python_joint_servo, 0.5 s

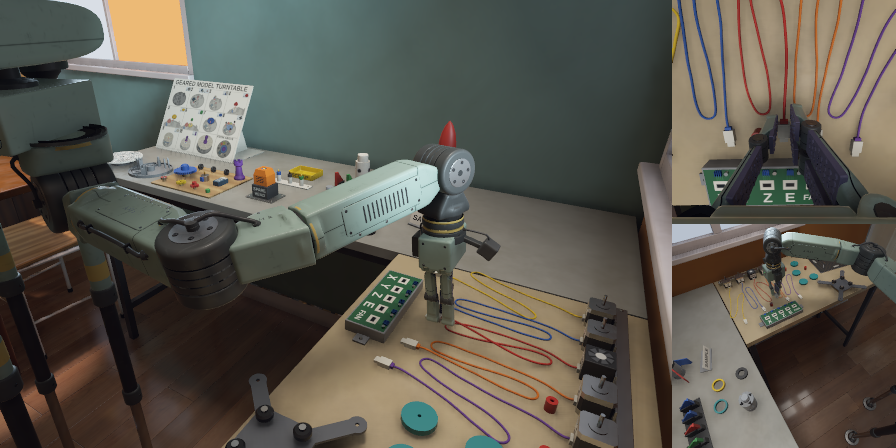R joints 36 90 -79 77 -98 98 62, 854 11 55, 11 -5 -99, -38 -93 0, 14. Torso joints 607. Base. Camera 766 -619 502, -14 89 -43, 99 16 1
arm.servo_j([0.629, 1.574, -1.380, 1.350, -1.716, 1.706, 1.086])
arm.gripper.move(0.014)
torso.move(0.607)
base.move(0.000, 0.000, 0.000)

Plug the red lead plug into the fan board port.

arm.servo_j([0.797, 1.624, -1.413, 1.809, -1.956, 1.617, 1.357])
arm.gripper.move(0.000)
